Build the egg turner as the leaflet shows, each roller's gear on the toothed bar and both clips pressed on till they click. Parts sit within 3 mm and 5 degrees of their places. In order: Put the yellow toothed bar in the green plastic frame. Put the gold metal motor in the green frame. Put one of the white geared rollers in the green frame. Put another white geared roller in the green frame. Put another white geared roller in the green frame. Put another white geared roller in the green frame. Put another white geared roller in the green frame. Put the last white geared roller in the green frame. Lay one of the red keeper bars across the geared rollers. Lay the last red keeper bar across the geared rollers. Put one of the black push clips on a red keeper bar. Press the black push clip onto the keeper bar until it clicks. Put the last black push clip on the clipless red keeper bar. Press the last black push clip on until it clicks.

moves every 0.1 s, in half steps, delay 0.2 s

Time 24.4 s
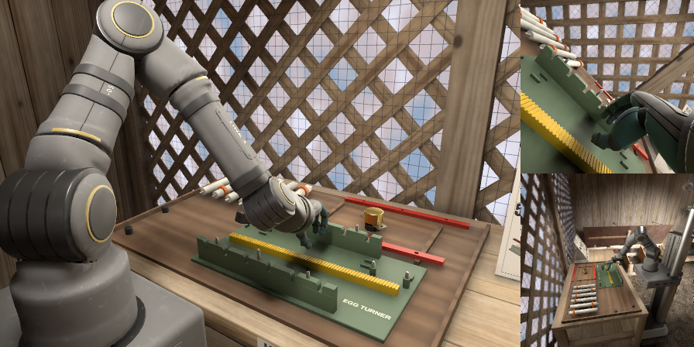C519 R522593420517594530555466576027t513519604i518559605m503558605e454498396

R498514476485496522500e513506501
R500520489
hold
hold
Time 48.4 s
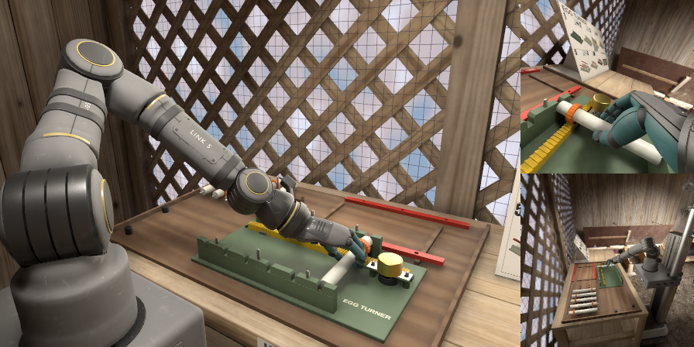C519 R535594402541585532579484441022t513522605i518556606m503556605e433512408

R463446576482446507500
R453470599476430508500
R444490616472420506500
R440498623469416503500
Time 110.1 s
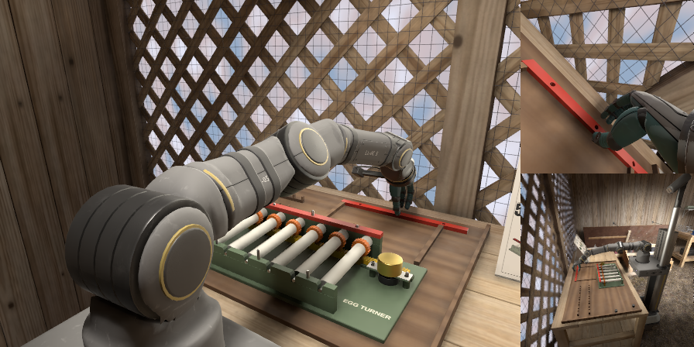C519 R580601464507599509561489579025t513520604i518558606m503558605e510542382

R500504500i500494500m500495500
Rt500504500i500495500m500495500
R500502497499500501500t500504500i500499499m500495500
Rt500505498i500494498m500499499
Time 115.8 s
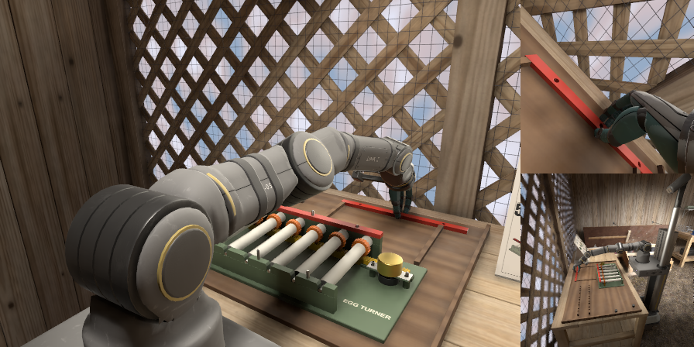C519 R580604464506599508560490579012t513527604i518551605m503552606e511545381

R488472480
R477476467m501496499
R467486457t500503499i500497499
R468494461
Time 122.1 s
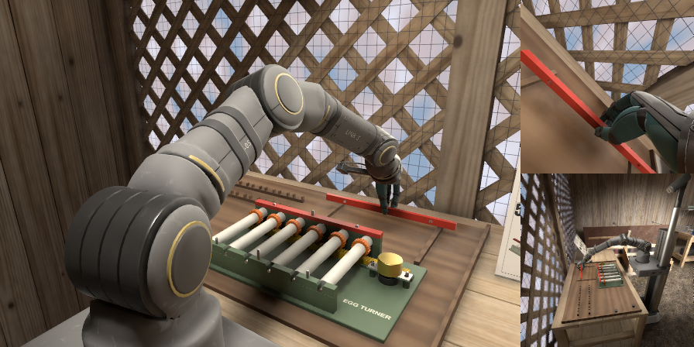C519 R569597457504600506561492579005t513529604i518546605m503547605e501522383

hold
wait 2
R501506499
R501512499
R501516499
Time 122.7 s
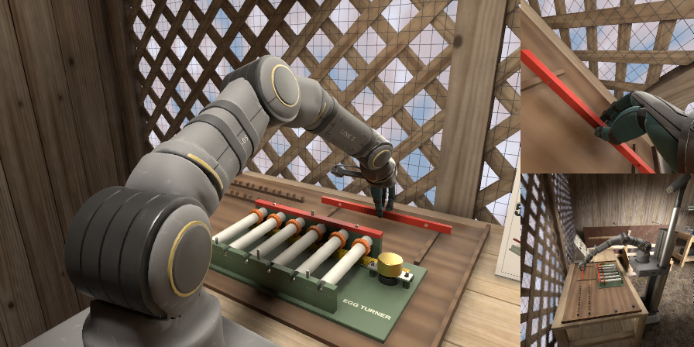C519 R567599456504600506561493579005t513529604i518546605m503547605e500519383

R501512499t501506499i499497500
R501508499t500502500i500499500m500499500
Rt500499500i500500499m500501500
Rt500499500i500501500m500502500
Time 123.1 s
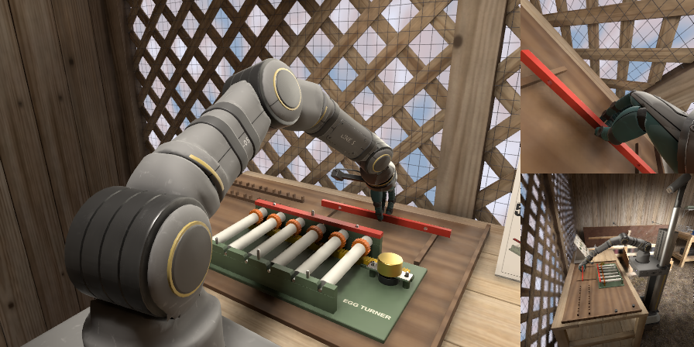C519 R567601456504600506561493579005t513529605i518546605m503547605e501520383

Rt500498500i500502500m500502500
R500500500t500498500i500503500m500503500
Rt500495500i500507500m500507500
Rt500491500i500511500m500510500
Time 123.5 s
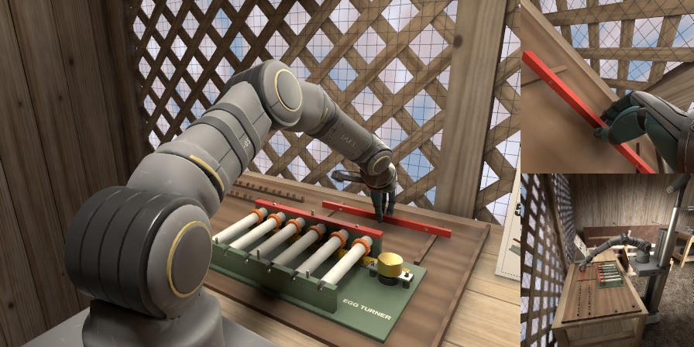C519 R567601456504600506561493579008t513527605i518548606m503549606e501521383

Rt500493500
hold
hold
hold
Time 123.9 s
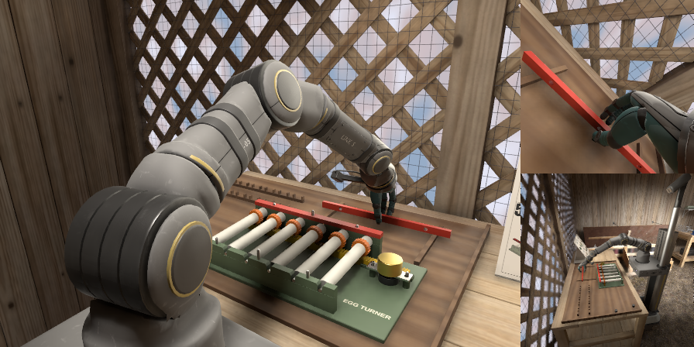C519 R567601456504600506561493579025t513520605i518557605m503558606e501521383

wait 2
R500498497
R497498492
R493496487
R490496485
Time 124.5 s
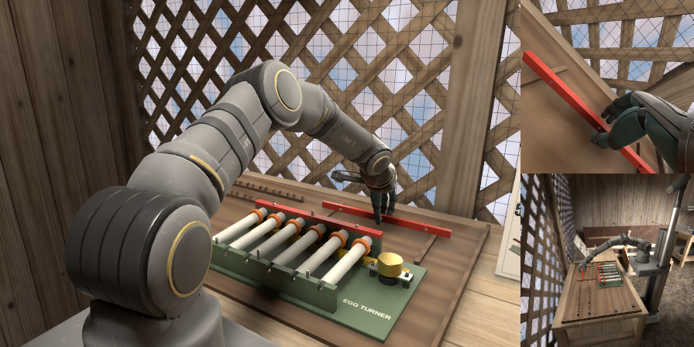C519 R567601456504600506561493579028t513519605i518559605m503559606e501521383

R491496486
R493494487
R494492492
R494492492
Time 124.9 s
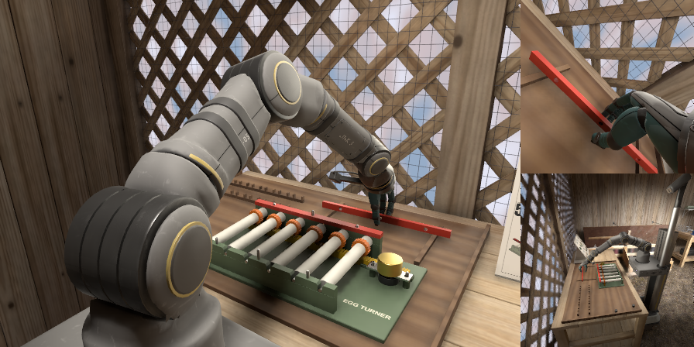C519 R565601454504600506561493579028t513519605i518559605m503559606e500518382

R494492492
R494492489
R494494489
R496494493
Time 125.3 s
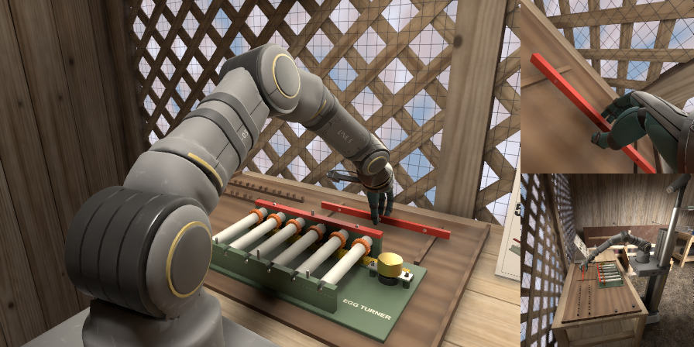C519 R564600452504600506561493579028t513519605i518559605m503560606e500515381

R500494497
R504494504
R507494507
R507496510
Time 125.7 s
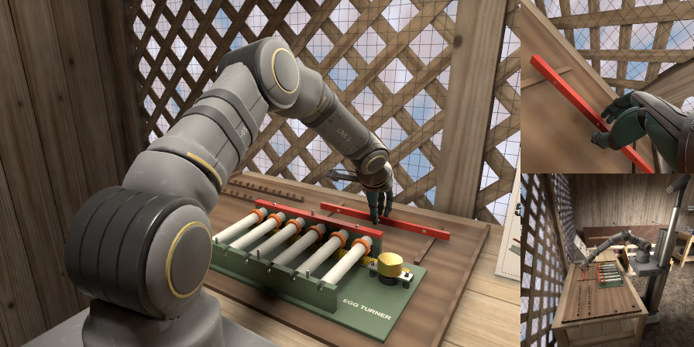C519 R564599451504600506561493579028t513519605i518559605m503560606e500513380

R507498507
hold
hold
hold
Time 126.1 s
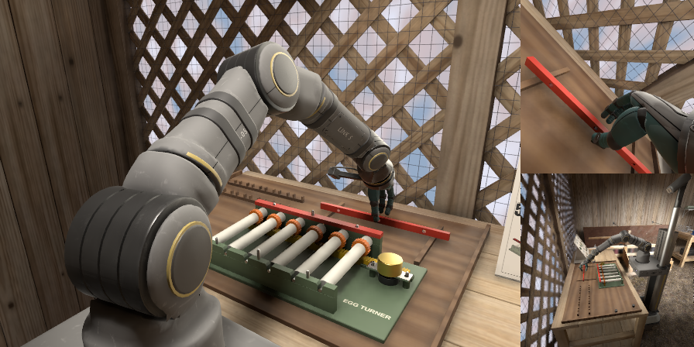C519 R565598453504600506561493579028t513519605i518559605m503560606e500515381

R496496496499498499500
R491494492e490488499
R487494485e490480493
R484496479e494476489
R485500480e498480487
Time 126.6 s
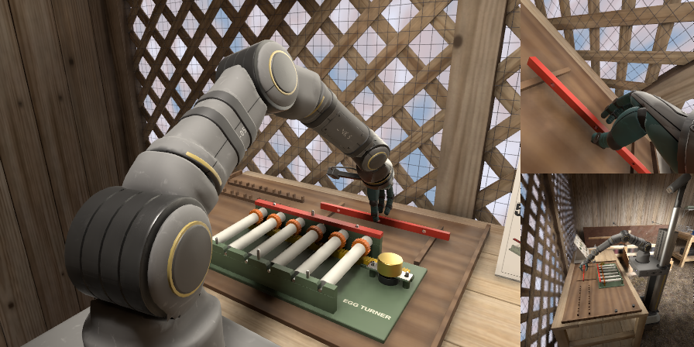C519 R564598452505600505561493579028t513519605i518559605m503560606e499514381

R491502486e500486492
R497506492
R500506497
R501506499
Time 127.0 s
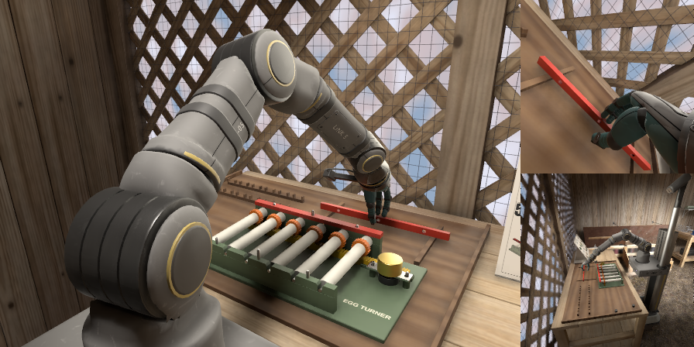C519 R562598449505600505560493579028t513519605i518559605m503560606e498511379

R500506497
R498506496
R496504493
R493504490i499500500
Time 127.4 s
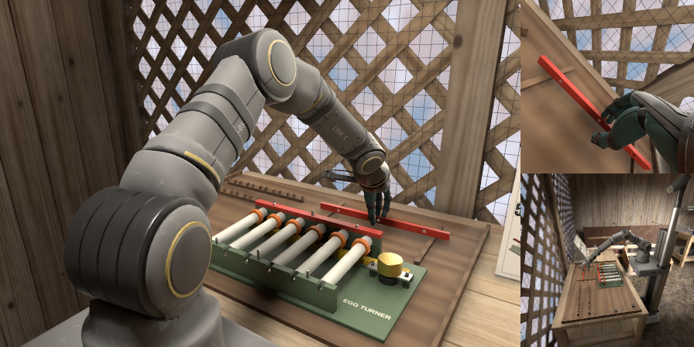C519 R562598449505600505560493579028t513519605i518559605m503560605e499511379

R491506489
R493506487
R493508487
R494510489
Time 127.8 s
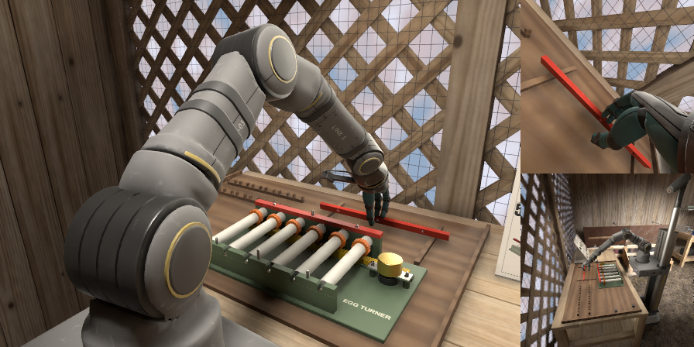C519 R560598448505600506560492579028t513519605i517560605m503560606e499509377

R493508490
R496502493m500501500
R500494497
R507490504i501500500
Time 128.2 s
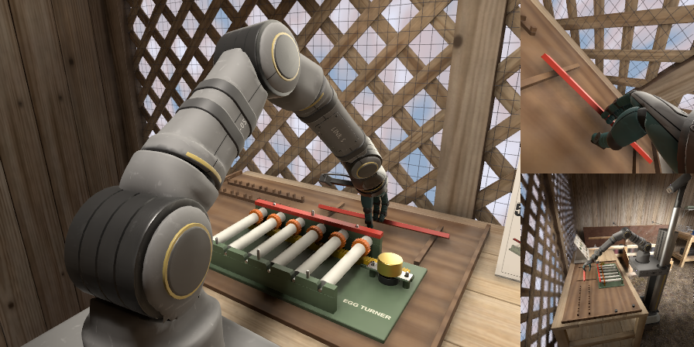C519 R559599446505600505560493579028t513519605i517559605m503559605e499508376

R513488515
R517492522
R519496526
R519500521
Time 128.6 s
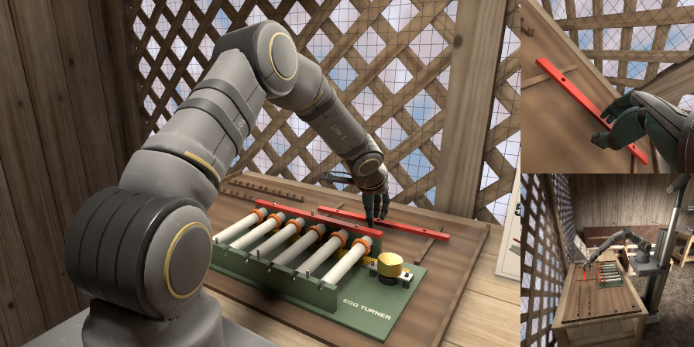C519 R560598447505600505561493579028t513519605i518559605m503560605e499508377

R513502515
R507502507
hold
hold
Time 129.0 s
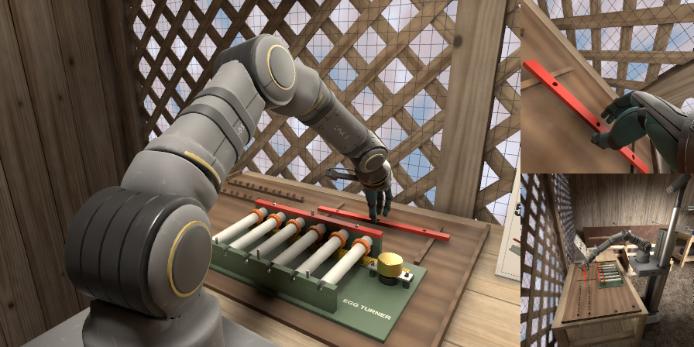C519 R563598451505600505560493579028t513519605i518559605m503560605e498512380

hold
R504506504501494501500t500501500i500499500m500499500
R507512507501490501500
R509516505
R506516503t500504500i500498500m500497500
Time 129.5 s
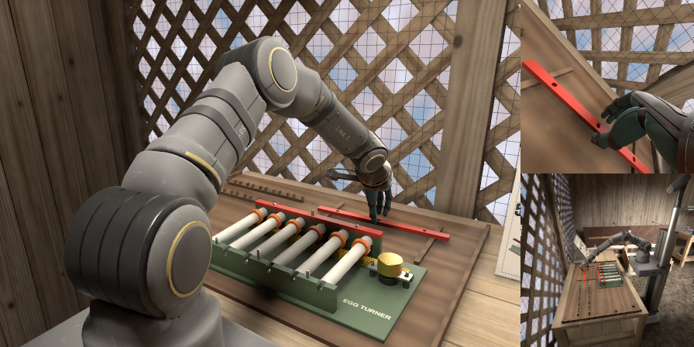C519 R563599452504600505559493580028t513519605i518559605m503559605e499513380

R501514501t500506500i500495500m500495500
R501510501t500506500m500495500
Rt500505500i500495500m500495500
Rt500506500i500495500m500495500
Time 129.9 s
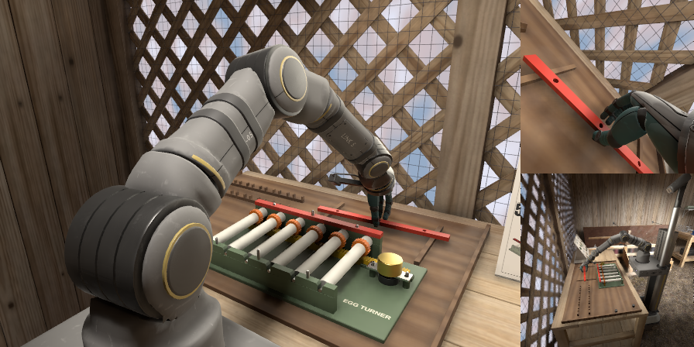C519 R564601452504600506557493582020t513523605i518556605m503556605e502515379

R501500499t500506500i500495500m500495500
Rt500503499i500499499m500499499
Rt500507497i499497498m500498498
Rt501509497i499496498
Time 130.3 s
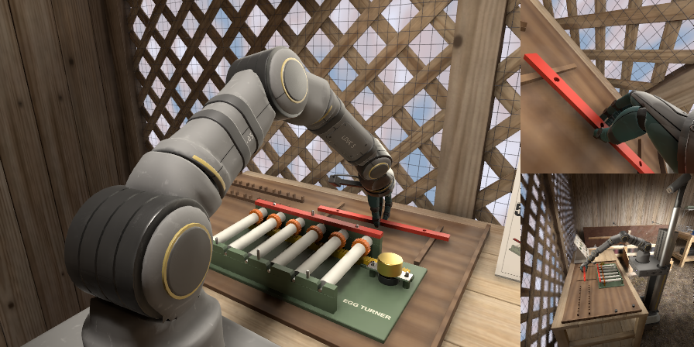C519 R564602452504600506557493582013t513526606i518552606m503552606e502516380

Rm500497499
Ri500495499
R500488500
R500470500
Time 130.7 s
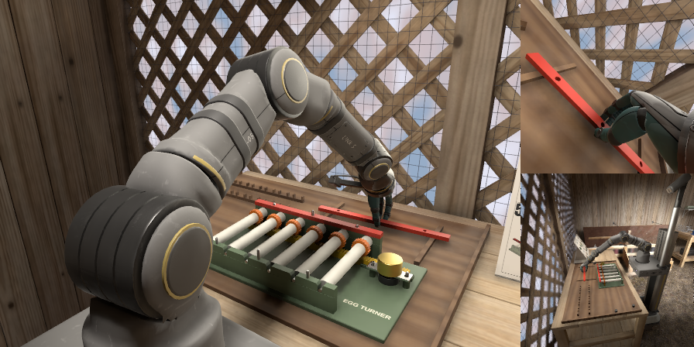C519 R564602452504600506557493582012t513527605i518552605m503552605e502516380

R500440500
R501408499
R499394499
R500398497
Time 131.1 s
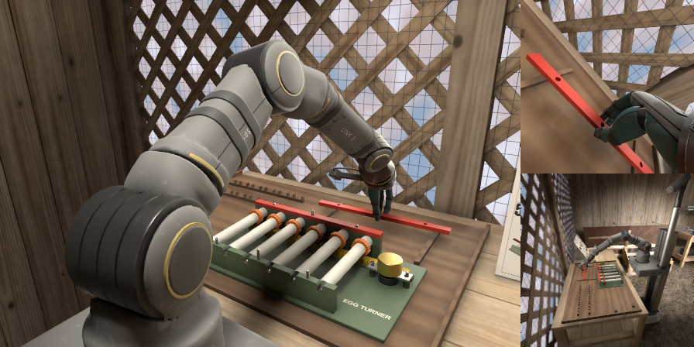C519 R564596452504600506557493582012t513527605i518552605m503552605e501514379

R500418497
R501442499
R501466499
hold
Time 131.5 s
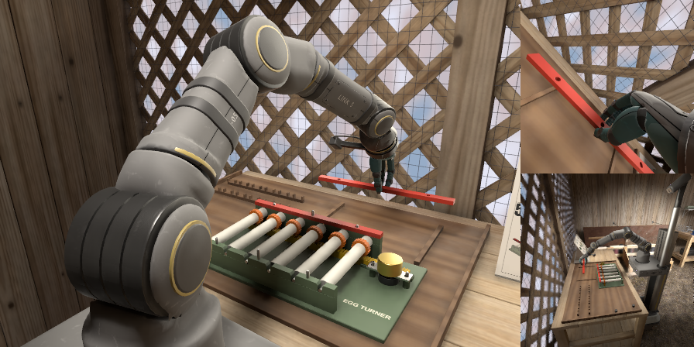C519 R564580452504600506557493582012t513527605i518552605m503552605e496507377

hold
hold
hold
B499503500
B496510500
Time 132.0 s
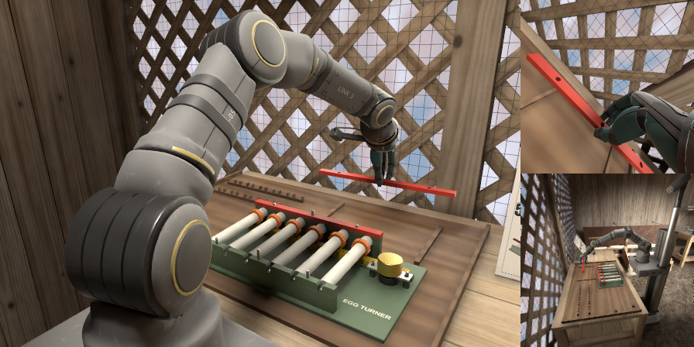C519 R564577452504600506557493582012t513527605i518552605m503552605e495506377

Rt500507498 B492521500
B488533500
B484543501
B480551501
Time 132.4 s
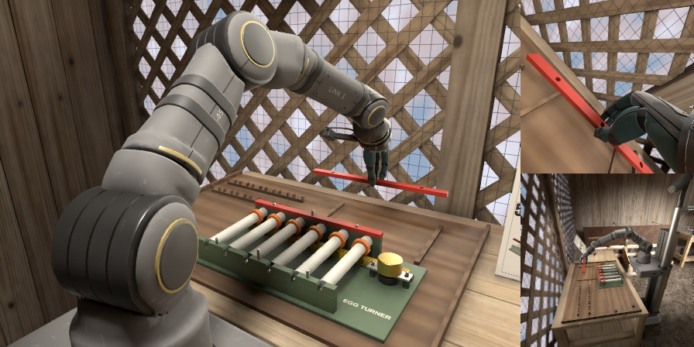C519 R559578454504600506557493582012t513527605i518552605m503552605e491506378

B478558501
B477562500
R499498501 B476564500
B476563500
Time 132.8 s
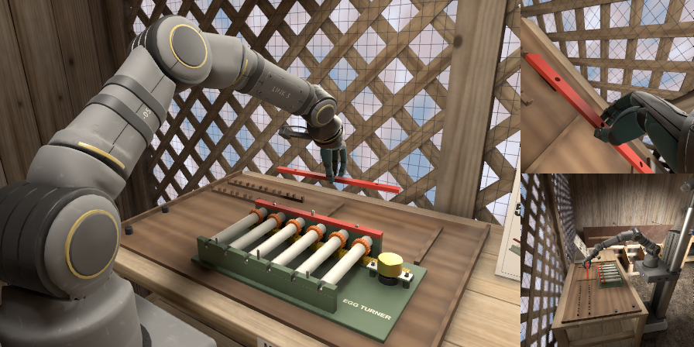C519 R536577461504600506557493582012t513527605i518552605m503552605e470506384

B477561501
B479556501
B481549501
B485540500
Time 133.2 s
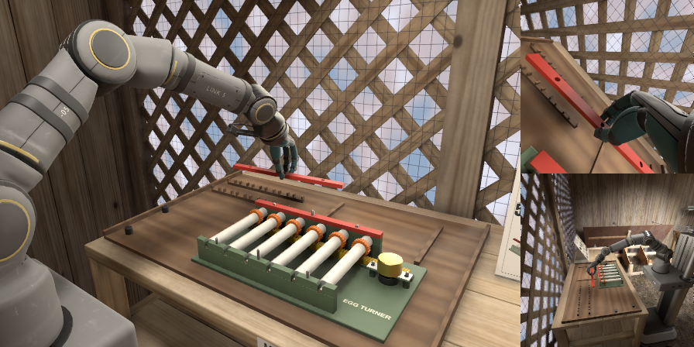C519 R509577470504600506557493582012t513527605i518552605m503552605e444506393

B489530500
B493518500
B497507500
hold
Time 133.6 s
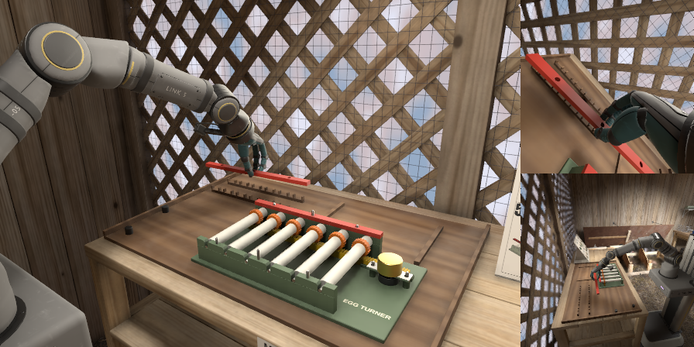C519 R493577475504600506557493582012t513527605i518552605m503552605e426506398

hold
hold
hold
hold
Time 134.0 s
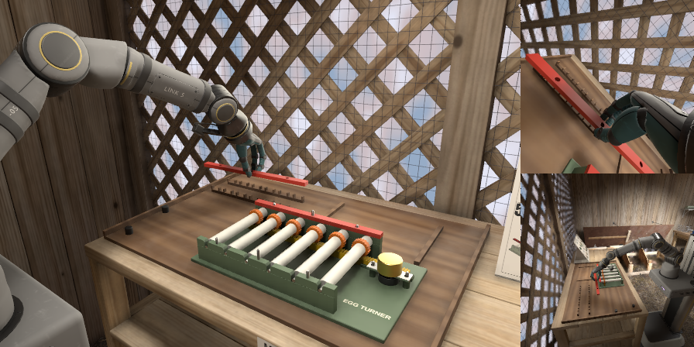C519 R492577475504600506557493582012t513527605i518552605m503552605e424506399

R501498496
R501494479
R503492453
R505492416500502500500
R508494385499502501500
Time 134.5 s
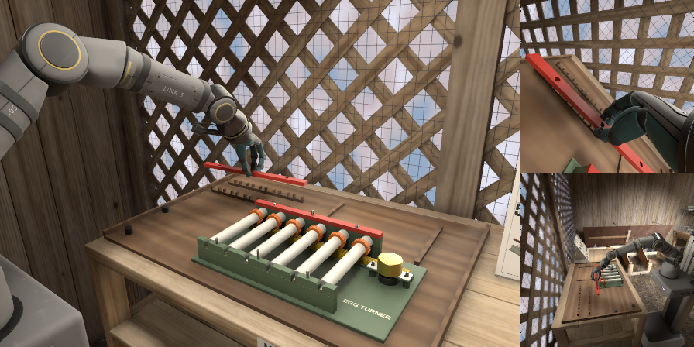C519 R492577474504600506557493582012t513527605i518552605m503552605e424505399

R508494361499502501500
R508492347499502501500
R508492341499502501500
R508494339497502503500
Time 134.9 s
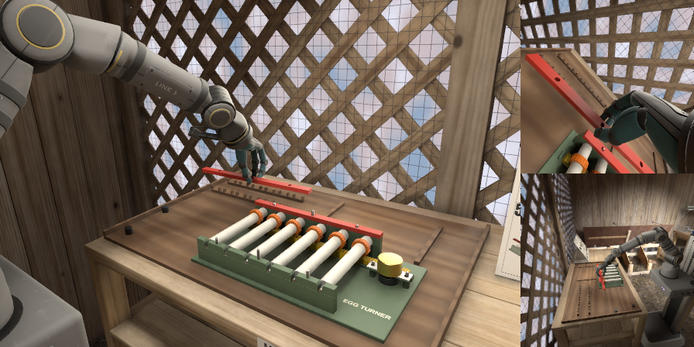C519 R493576458504600506558493582012t513527605i518552605m503552605e424496388

R509494337497502503500
R509496337497502503500
R509498340
R508506350499502501500
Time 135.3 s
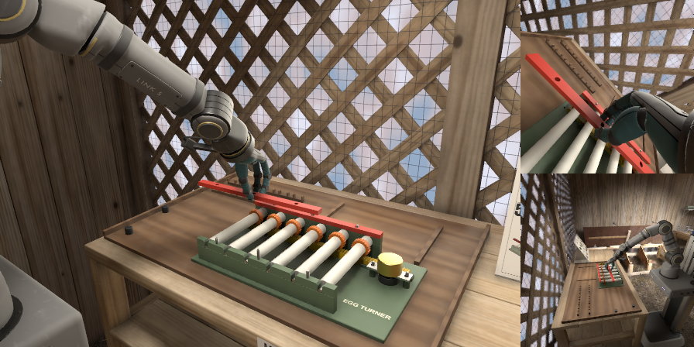C519 R495575431503600505559494581012t513527605i518552605m503552605e424487372

R508528385499502501500
R504548426
R504552465e523510508
R503540486
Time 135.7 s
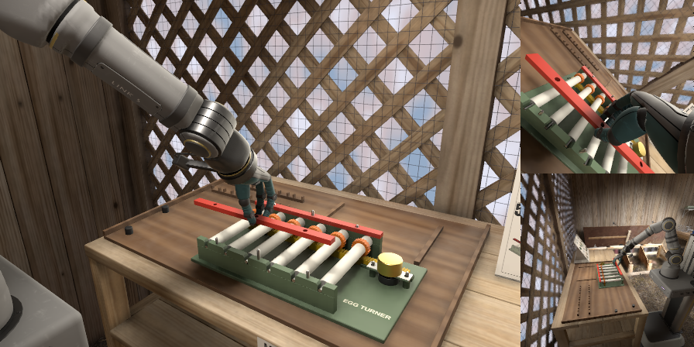C519 R496576406503600505559495580012t513527605i518552605m503552605e422483362

R501522496
hold
hold
hold
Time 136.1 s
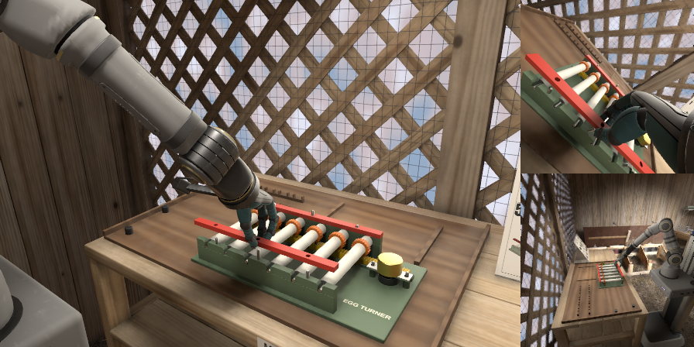C519 R496583401502600504560495580012t513527605i518552605m503552605e426485363

hold
hold
R501500501
hold
Rt499507498
R501498501
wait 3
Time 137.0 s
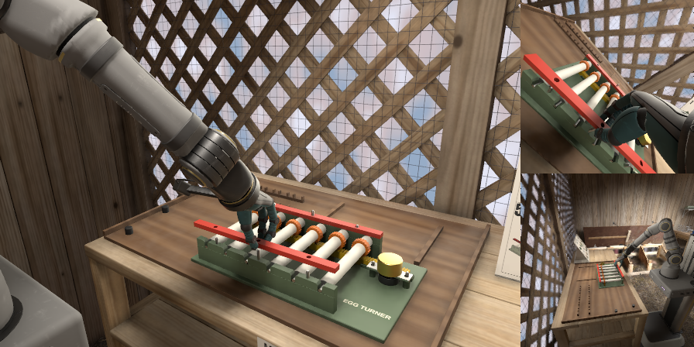C519 R496584401502600504560495580012t512527605i518552605m503552605e426485363

R500516500500502500500
R500530500500504500500
R500538500
R501534501
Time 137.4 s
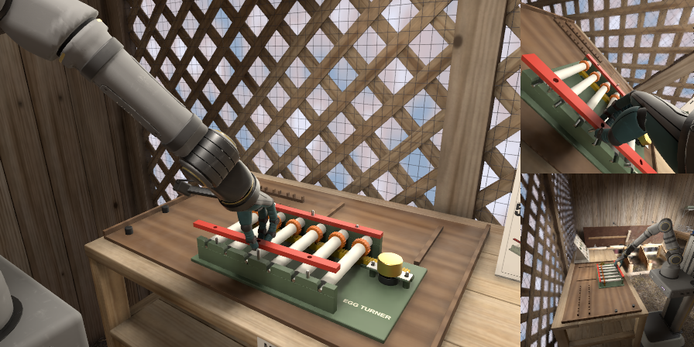C519 R496585401502600504560495580012t512527605i518552605m503552605e426485363

R500526503
R500518500
hold
R500504500
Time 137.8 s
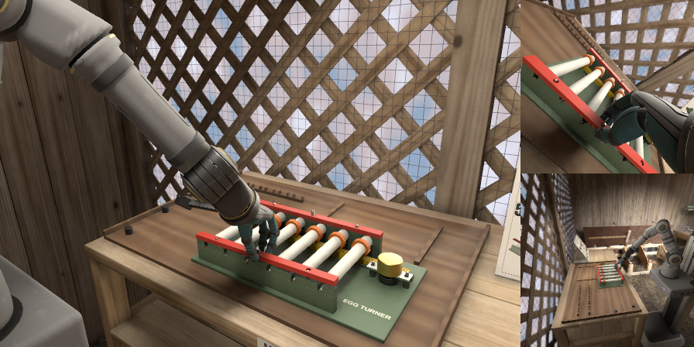C519 R496590402503600504561495579012t512527605i518552605m503552605e430487365

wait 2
Rt501508498
hold
Rt501504499i500498499m500498499
Rt499500500i500499500m500499500
Rt500499500i500501500m500501500
Rt500499500i500502500m500502500
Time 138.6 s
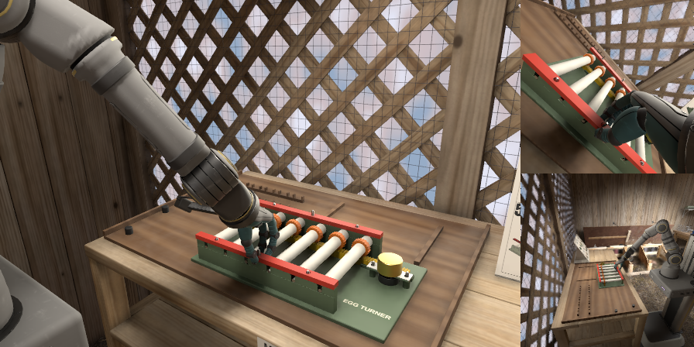C519 R496591402503600504561495579013t512526605i518552605m503552605e430487365

R501488499t500498500i500503500m500503500
R503466500t500497500i500503500m500503500
R486446512501502501500t500495500i500504500m500505500
R460436531500506500500t500494500i500506500m500506500
R425448555499510501500t501495500
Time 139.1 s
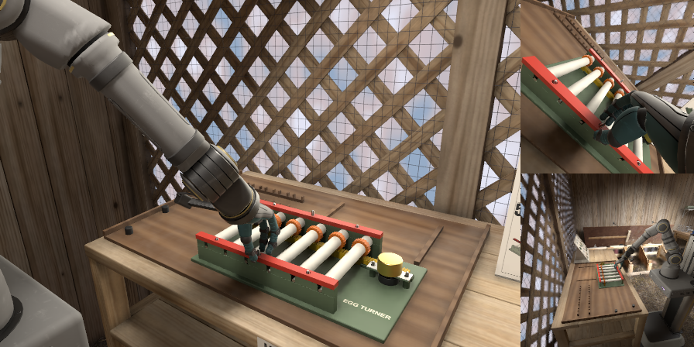C519 R496588401502600504561495579019t512523605i518555605m503556605e429487364

R397472576499514501500
R397494576500514500500
R419504558500512500500
R448506536
